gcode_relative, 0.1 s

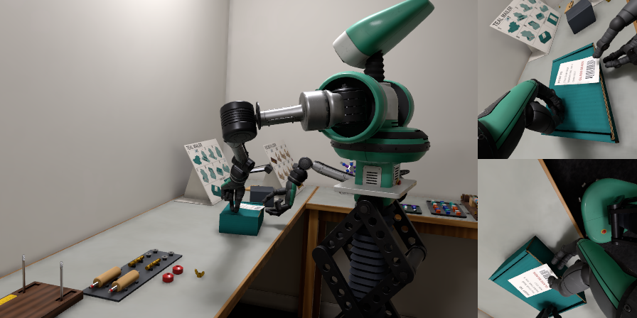R 408 -121 880, 77 50 -40, -34 -21 -92, 22, tips 15 29 124, 23 68 125, 6 65 125, -10 40 66, -21 39 59. L 466 19 883, 2 -2 -100, -74 67 -3, 0, tips 15 -40 122, 23 -53 123, 6 -54 123, -10 -40 63, -21 -39 57. Base. Camera -355 1412 1292, 50 -85 -14, -86 -51 5

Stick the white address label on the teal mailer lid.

T1 G91 G1 X0.0 Y0.0 Z0.0 A0.0 B0.0 C0.0 S21.9
T2 G91 G1 X0.0 Y0.0 Z0.0 A0.0 B0.0 C0.0 S8.7
T2 M100 (thumb) -0.2 1.1 0.5
